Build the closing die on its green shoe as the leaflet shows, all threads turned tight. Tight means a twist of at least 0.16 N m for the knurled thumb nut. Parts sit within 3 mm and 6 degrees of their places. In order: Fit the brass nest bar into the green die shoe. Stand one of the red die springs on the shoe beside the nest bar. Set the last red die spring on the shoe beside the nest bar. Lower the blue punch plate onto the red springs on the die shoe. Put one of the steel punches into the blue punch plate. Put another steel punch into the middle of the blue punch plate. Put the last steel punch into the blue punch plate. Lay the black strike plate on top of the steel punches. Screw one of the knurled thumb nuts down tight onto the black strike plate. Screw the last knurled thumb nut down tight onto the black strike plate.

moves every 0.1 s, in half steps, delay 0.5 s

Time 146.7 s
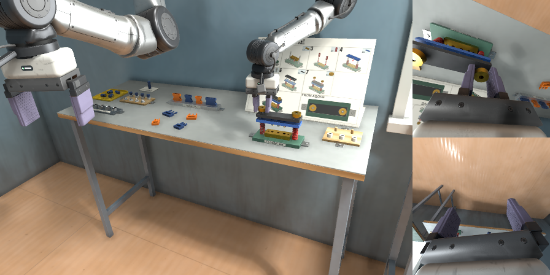C529 R436553367500600500401500516094e468532438 L539605481500600500407500537027e604530521

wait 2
L500496498500522500500
L498496498500550500500
L498496498500578500500
L498496498500598500500e543522419
L498496498500610500500
L498496498500612500500
L498496498500612500500
L498496498500612500500
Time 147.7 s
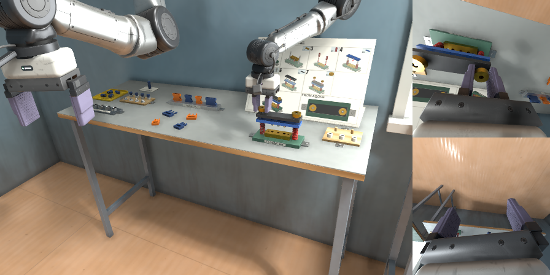C529 R436553367500600500401500516094e468532438 L539605481500600500418500558027e609532514

L498496500500612502500
L498496500500612502500
L498496500500612500500
L498496500500612500500
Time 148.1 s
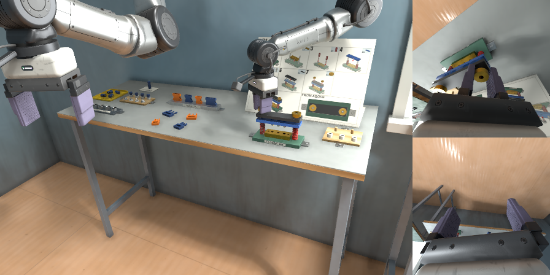C529 R436553367500600500401500516094e468532438 L539605481500600500483500599027e616536495

L498496500500612500500
L498496500500612500500
L500496500500612500500
L500496500500612500500
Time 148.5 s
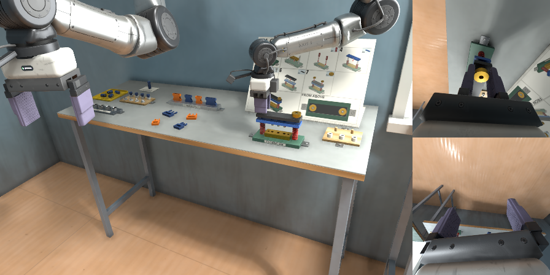C529 R436553367500600500401500516094e468532438 L539605481500600500559500581027e618539478

L500496500500612500500
L500496500500610500500
L500496500500610500500
L500496500500612500500
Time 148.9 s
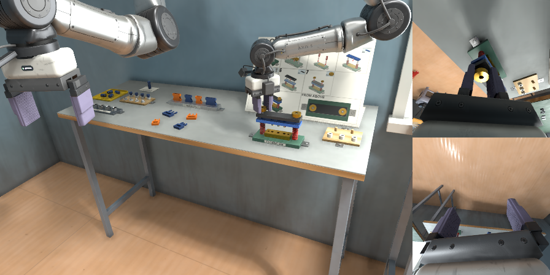C529 R436553367500600500401500516094e468532438 L539605481500600500599500513027e616539462

L500496500500612500500
L500496500500612500500
L500496500500612498500
L500494498500604498510
